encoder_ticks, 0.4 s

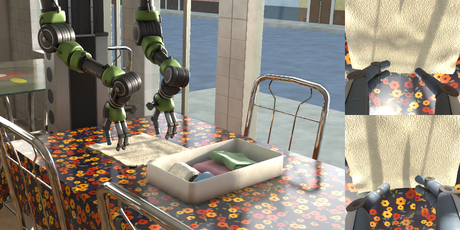R joints -22 6 69 11 -113 17, 376 -82 824, 0 -1 -100, 99 11 0, 53, tips 0 -35 146, 12 34 147, -12 34 147. L joints -13 -2 78 13 -112 19, 357 135 824, 3 -1 -100, -99 -11 -3, 52, tips 0 35 146, 12 -34 146, -12 -34 146. Torso joints 804. Base. Camera 1882 -880 1391, -79 55 -26, 57 82 2
1797,2112,2829,2169,763,2237,53,0,-35,146,12,34,147,-12,34,147,1905,2027,2931,2197,774,2266,52,0,35,146,12,-34,146,-12,-34,146,804,0,0,2048

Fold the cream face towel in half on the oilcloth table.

1800,2117,2811,2174,780,2236,53,0,-35,146,12,34,147,-12,35,147,1905,2038,2905,2193,781,2260,53,0,36,145,12,-34,146,-12,-34,146,804,0,0,2048
